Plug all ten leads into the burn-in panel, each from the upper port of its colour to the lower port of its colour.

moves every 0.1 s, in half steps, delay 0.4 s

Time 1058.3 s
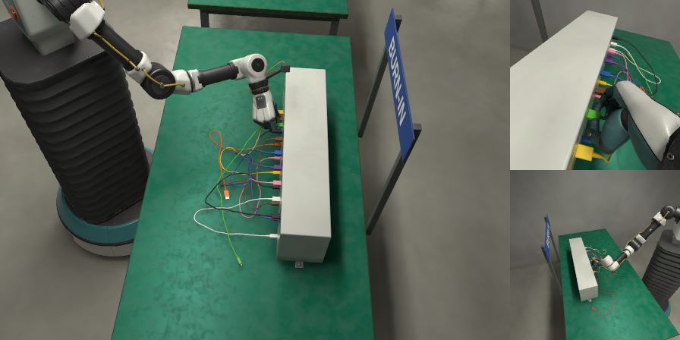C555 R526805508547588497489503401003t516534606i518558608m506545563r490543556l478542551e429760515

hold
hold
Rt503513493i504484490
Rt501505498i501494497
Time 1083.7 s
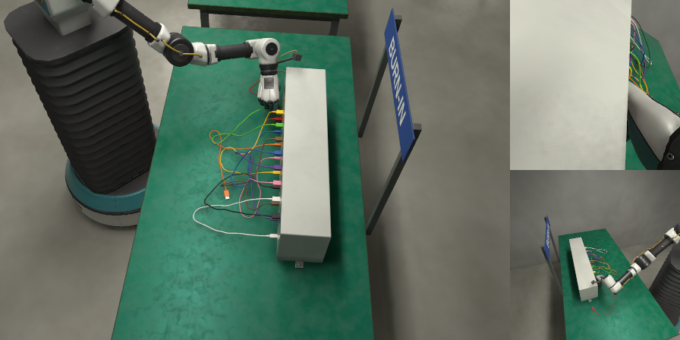C555 R526822544520598498490500400000t516536605i519553608m507545563r490544556l478542551e439767559

R507492505501500506500
R507492503501496508500
R507494503500496502500
R507494503499498496500
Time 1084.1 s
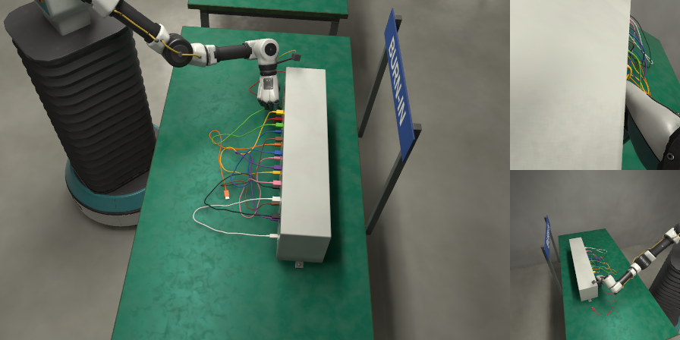C555 R526822544523597497489500401000t516536605i519553608m507545563r490544556l478542551e438767559

hold
R505494505t507522485
hold
hold
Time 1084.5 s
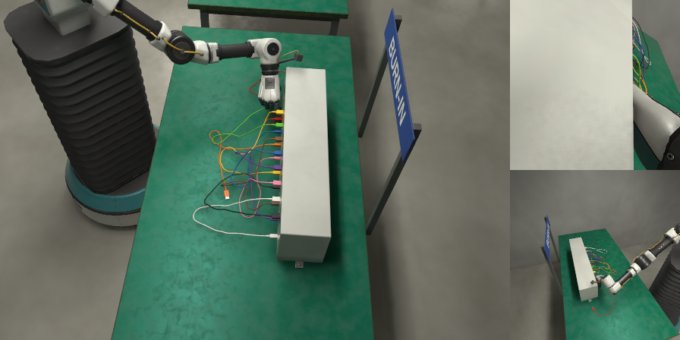C555 R526822544519598498490500401000t515536605i519553608m507545563r490544556l478542551e440766560

hold
hold
R507492507502500502500
R507492507502498500500
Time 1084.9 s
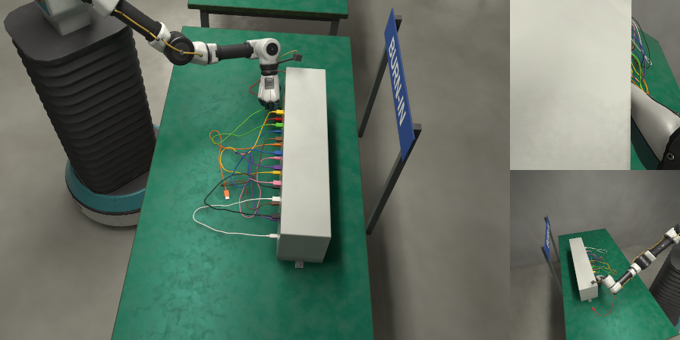C555 R526822544520598497490499401000t516536605i519553608m507545563r490544556l478542551e439767560

R507494505499496496500
R507496505499498494500
R509494507499502494500
R509494507500504498500
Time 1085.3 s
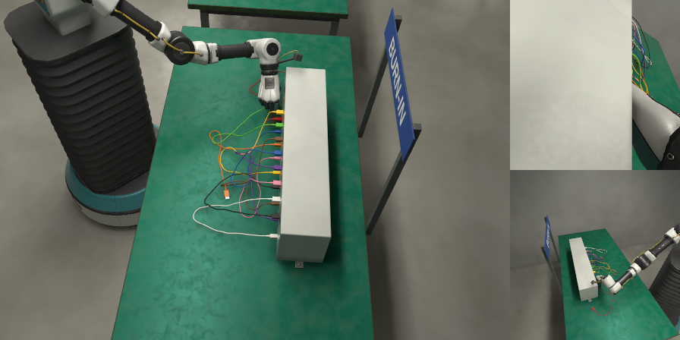C555 R526822544520598498490500401000t516536605i519553608m507545563r490544556l478542551e439766560

R509492507500504502500
R509492507501500506500
R511492506501496506500
R511492506502496502500
